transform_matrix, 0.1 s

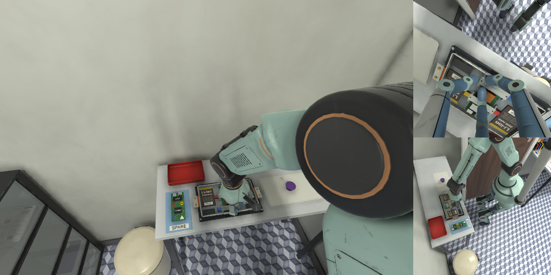R 394 134 829, 5 -20 -98, -24 95 -21, 18, tips 0 -17 146, 14 8 146, -15 8 146. Base. Camera 59 217 1459, 73 6 -68, 8 -100 0
matrix: -0.971 -0.235 0.047 0.394 -0.240 0.949 -0.204 0.134 0.003 -0.210 -0.978 0.829; gripper: 0.018; thumb: 0.000 -0.017 0.146; index: 0.014 0.008 0.146; middle: -0.015 0.008 0.146
base: 0.000 0.000 0.000

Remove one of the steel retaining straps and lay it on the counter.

matrix: -0.971 -0.235 0.048 0.394 -0.240 0.949 -0.205 0.134 0.003 -0.211 -0.978 0.828; gripper: 0.012; thumb: 0.000 -0.013 0.146; index: 0.012 0.007 0.147; middle: -0.012 0.007 0.147
